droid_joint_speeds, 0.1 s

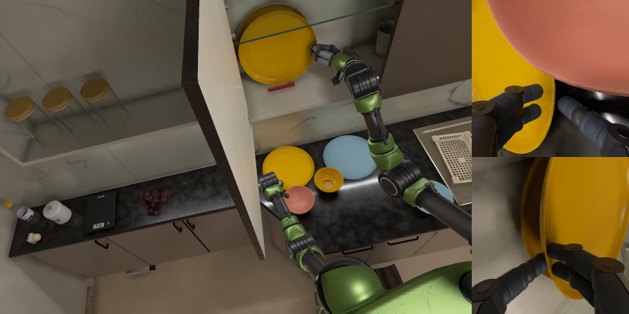R joints -24 69 76 -27 -68 -59, 844 102 733, 79 61 4, -59 75 31, 0, tips 0 -9 145, 12 4 145, -12 8 147. L joints 13 29 62 -1 -92 -46, 700 306 25, 52 -33 -78, -66 43 -62, 16, tips 0 17 146, 12 -16 146, -12 -16 147. Torso joints 702. Base. Camera -32 356 1474, 56 8 -83, -12 -98 -18

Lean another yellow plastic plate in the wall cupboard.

[0.00, -0.02, 0.03, 0.00, -0.02, -0.01, 1.00, 0.000, -0.019, 0.006, 0.000, 0.023, 0.002, 0.000, 0.019, 0.002, 0.00, 0.01, -0.04, 0.00, 0.02, 0.00, 0.94, 0.000, -0.023, 0.000, 0.000, 0.014, 0.000, 0.000, 0.017, 0.000, 0.000, 0.000, 0.000, 0.00]
